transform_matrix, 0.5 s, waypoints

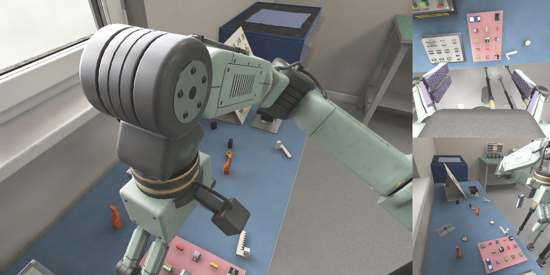R 581 244 300, 0 0 -100, 0 -100 0, 120. Base. Camera 464 355 627, 41 -63 -66, -85 -53 -2
matrix: 1.000 0.000 0.001 0.581 0.000 -1.000 -0.003 0.244 0.001 0.003 -1.000 0.300; gripper: 0.120
base: 0.000 0.000 0.000

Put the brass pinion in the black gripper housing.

matrix: 1.000 0.000 0.000 0.582 0.000 -1.000 0.000 0.243 0.000 0.000 -1.000 0.300
base: 0.035 -0.074 0.000
